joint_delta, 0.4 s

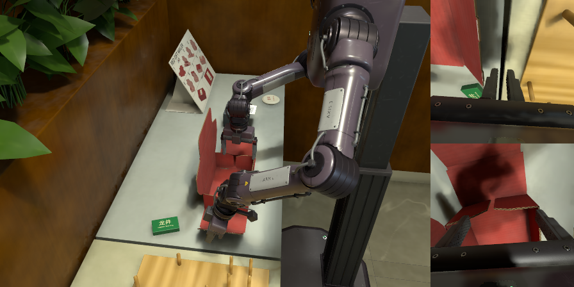R joints 1 14 -30 86 -56 -74 4, 339 -91 91, -2 0 -100, -99 15 2, 107. L joints 9 58 -58 91 -20 -32 82, 389 311 73, 34 -1 -94, 3 100 0, 14. Torso joints 902. Base. Camera 240 1082 1027, 13 -79 -60, -99 -15 -2

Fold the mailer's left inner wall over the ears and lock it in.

R506500494485507508495501 L504456480427538527465500 T499 B500500500
